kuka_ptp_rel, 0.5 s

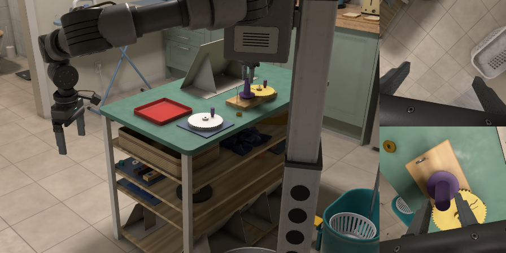R joints 31 91 -104 97 -18 -5 -132, 144 -640 122, 0 0 -100, 68 -73 0, 40. L joints 82 34 -105 82 -70 -3 138, 558 299 234, 0 0 -100, 0 100 0, 110. Torso joints 947. Base. Camera -56 1351 846, 21 -87 -44, -97 -23 -1

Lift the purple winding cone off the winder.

R: PTP_REL {A1 -1.11, A2 -2.34, A3 -0.58, A4 -2.56, A5 1.70, A6 0.40, A7 0.34}
